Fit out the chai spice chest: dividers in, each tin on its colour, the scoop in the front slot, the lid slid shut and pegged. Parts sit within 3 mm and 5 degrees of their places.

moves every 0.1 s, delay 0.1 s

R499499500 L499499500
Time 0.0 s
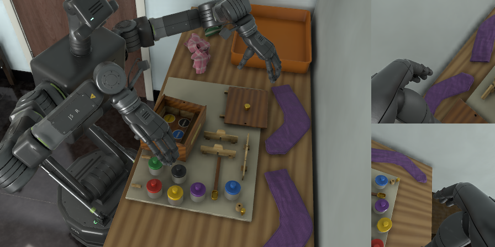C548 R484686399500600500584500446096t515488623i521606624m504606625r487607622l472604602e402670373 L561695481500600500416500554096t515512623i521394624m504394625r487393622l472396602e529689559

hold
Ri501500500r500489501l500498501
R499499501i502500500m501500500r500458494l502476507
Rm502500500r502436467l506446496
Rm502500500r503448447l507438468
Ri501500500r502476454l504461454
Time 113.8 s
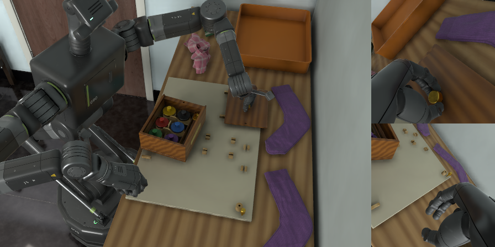C548 R462725391500600500598500522022t515529625i524565625m506565625r490540566l479539559e363687372 L563754500500600500457500410016t515467624i524436625m506436625r490459564l479461557e530685549

L499491501i499507498r500500497
L499482501499501499500t501487496m500507497l500500498
L499475502499503500500t501486496i499508498r500500497l500500498
L496479504500509500500t501485495i498509497m499508496l500500498
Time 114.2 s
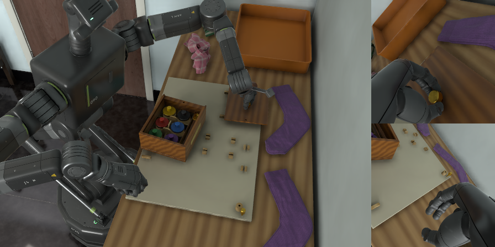C548 R462725391500600500598500522022t515529625i524565625m506565625r490540566l479539559e363687372 L563750500500600499456500410016t515467624i524436625m506436625r490460561l479460555e529684550

L493487505501516500500t502483494m499509496r500499497l500499498e495489516
L492493506501520500500t502482494i498510497m499510496l500499498
L492493507501520500500r500499498
L492494507501520500500
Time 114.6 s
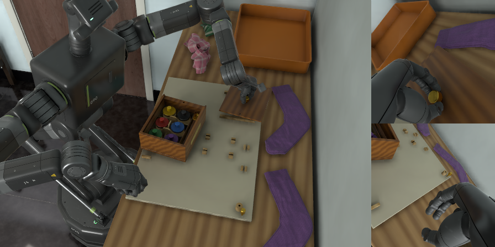C548 R462725391500600500598500522022t515529625i524565625m506565625r490540566l479539559e363687372 L560745503500600500435500424015t515467624i524436625m505437625r490459557l479459552e527680558

L492494507500520500500r499499499l500499499
L492494507500520500500
L492494506500521499500
L492493506501521499500
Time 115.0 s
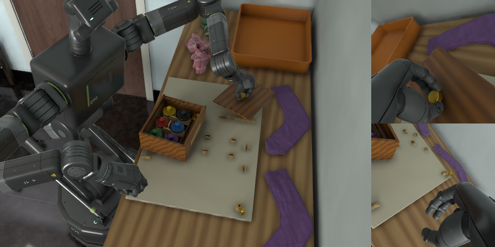C548 R462725391500600500598500522022t515529625i524565625m506565625r490540566l479539559e363687372 L557744505500600501418500443015t515467624i524436625m505437625r490458557l478458551e525680566

L492494507501520500500e490499524
L492494507500520500500
L492494506500520500500
L491493506500520500500
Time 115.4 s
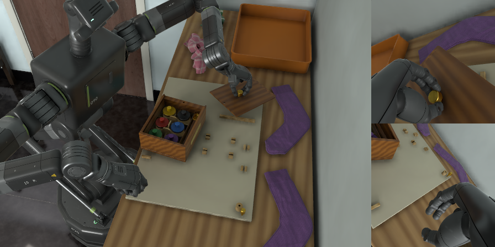C548 R462725391500600500598500522022t515529625i524565625m506565625r490540566l479539559e363687372 L554742507501600501405501470015t515467624i524436625m505437625r490458556l478458551e521681576

L491494506500520500500
L492494506500520500500
L492494506500520500500
L491494506500520499500
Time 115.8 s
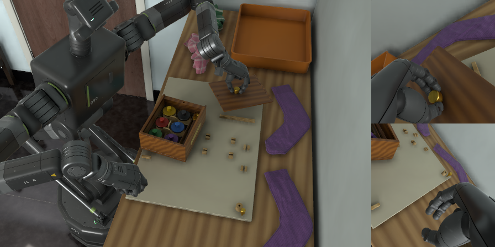C548 R462725391500600500598500522022t515529625i524565625m506565625r490540566l479539559e363687372 L551740510501600501400501498015t515467624i524436625m505437625r490458556l478458551e517684586

L491494506501520499500e485509522
L492494506501520500500t501483494r500499499e485509520
L491494506500520500500e484511519
L491496506500520500500
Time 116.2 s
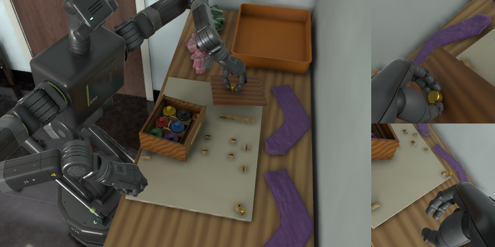C548 R462725391500600500598500522022t515529625i524565625m506565625r490540566l479539559e363687372 L548738512502600502403501526015t515467624i524436625m505437625r490458556l478458551e511689595

L491494506500521500500
L489493507500520500500
L487493508500520499500
L486493509500520499500
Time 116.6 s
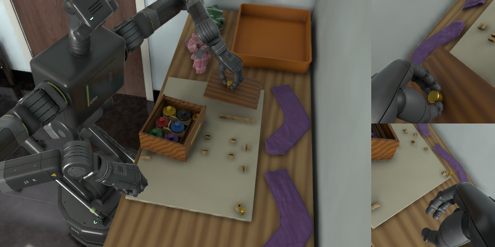C548 R462725391500600500598500522022t515529625i524565625m506565625r490540566l479539559e363687372 L544736515503600501417501556015t514467624i524436625m505437625r490457556l478458551e502696605

L485492509500521500500
L484491509500521500500
L484492509500520500500
L484492509500520499500
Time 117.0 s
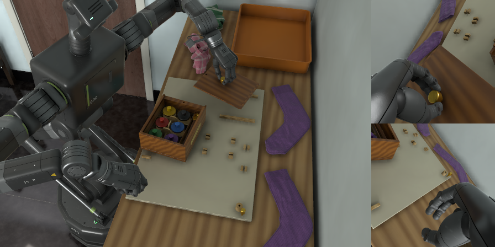C548 R462725391500600500598500522022t515529625i524565625m506565625r490540566l479539559e363687372 L538734518503600501434502575015t514467624i524437625m505437625r490457556l478458551e497701609

L483492509500520499500
L483493509500520500500
L483493509500521500500e490513505
L483493510500521500500
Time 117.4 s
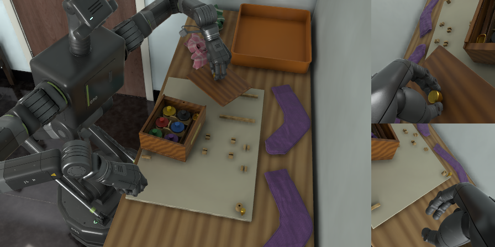C548 R462725391500600500598500522022t515529625i524565625m506565625r490540566l479539559e363687372 L531731523504600499461502592015t514467624i524437625m505437625r490457556l478458551e491707613

L482493510500521500500
L481494510500520500500
L482495509499520500500t502484495i498511497
L484497508499520500500
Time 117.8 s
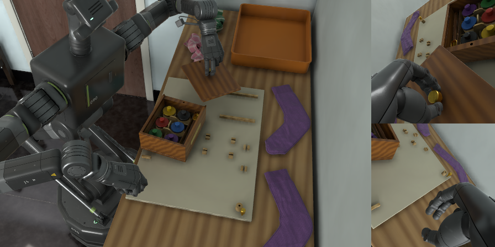C548 R462725391500600500598500522022t515529625i524565625m506565625r490540566l479539559e363687372 L524729526504600498485503599015t514467624i524437625m505437625r490457556l478458551e488710614

L486498507500521500500
L488500506500520500500
L490501505500520499500e502502499
L491503505500520499500
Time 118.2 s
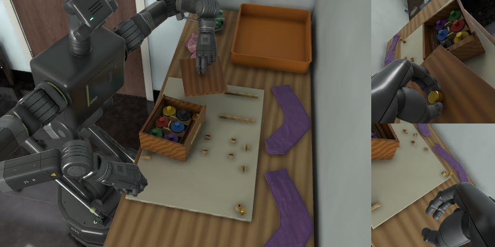C548 R462725391500600500598500522022t515529625i524565625m506565625r490540566l479539559e363687372 L519729529504600496518503598015t514467624i523437625m505437625r490457556l478458551e487711614

L492504504500520500500
L493507503500520500500
L495508502500520500500
L496509502500520500500
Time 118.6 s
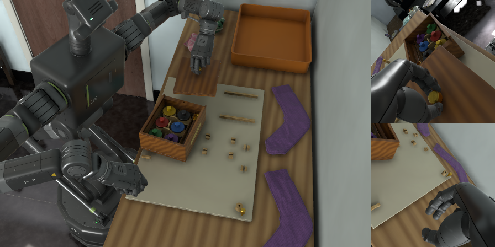C548 R462725391500600500598500522022t515529625i524565625m506565625r490540566l479539559e363687372 L516732531503600495542503591015t514467624i523437625m505437625r490457556l478458551e488710614

L498509501500519500500
L499505501500512500500
L499501500
hold
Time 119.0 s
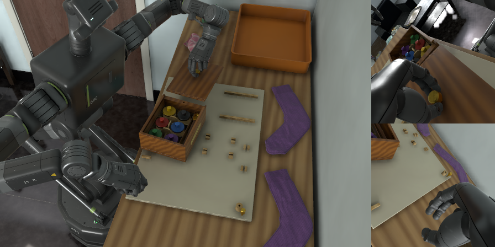C548 R462725391500600500598500522022t515529625i524565625m506565625r490540566l479539559e363687372 L515735531502600495560503580015t514467624i523437625m505437625r490457556l478458551e491707612

L499498500500500500500
hold
L500499499500499501500
L500500496500496504500
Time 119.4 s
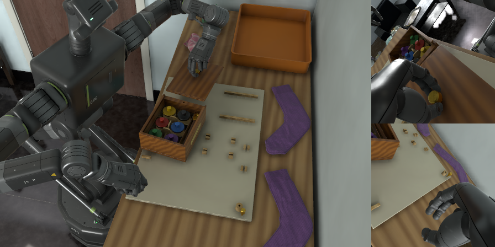C548 R462725391500600500598500522022t515529625i524565625m506565625r490540566l479539559e363687372 L515735531502600495560503580015t514467624i523437625m505437625r490457556l478458551e492707612

L499500496500495505500
hold
L499499499
L500499500500500500500
